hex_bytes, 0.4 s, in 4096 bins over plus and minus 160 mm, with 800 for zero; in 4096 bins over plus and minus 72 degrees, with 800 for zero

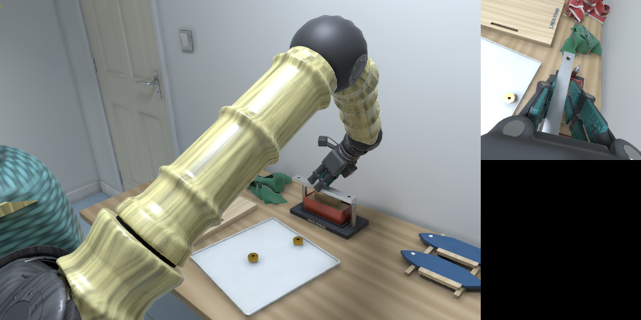R 191 574 1094, -42 78 47, 75 1 66, 25. Base. Camera 730, -4 41 91, 100 9 0

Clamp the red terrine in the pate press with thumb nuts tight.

82C915821806800801DF1800800800
